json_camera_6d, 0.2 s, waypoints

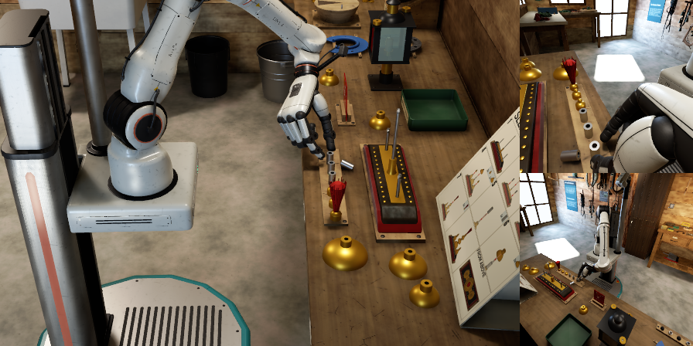R 164 -62 1845, 43 88 18, -64 44 -63, 12, tips 22 41 177, 22 88 178, 8 61 105, -14 57 94, -30 56 85. Base. Camera 1040, -1 -82 -57
{"arm": {"position": [0.164, -0.062, 1.845], "rotation": [0.641, -0.158, -0.751, -0.635, 0.440, -0.635], "gripper": 0.012, "thumb": [0.022, 0.041, 0.177], "index": [0.022, 0.088, 0.178], "middle": [0.008, 0.061, 0.105], "ring": [-0.014, 0.057, 0.094], "little": [-0.030, 0.056, 0.085]}, "base": [0.000, 0.000, 0.000]}

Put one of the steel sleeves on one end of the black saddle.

{"arm": {"position": [0.168, -0.055, 1.845], "rotation": [0.646, -0.160, -0.747, -0.628, 0.444, -0.639], "gripper": 0.006, "thumb": [0.022, 0.045, 0.177], "index": [0.023, 0.082, 0.178], "middle": [0.009, 0.062, 0.106], "ring": [-0.014, 0.057, 0.095], "little": [-0.030, 0.056, 0.085]}, "base": [0.000, 0.000, 0.000]}
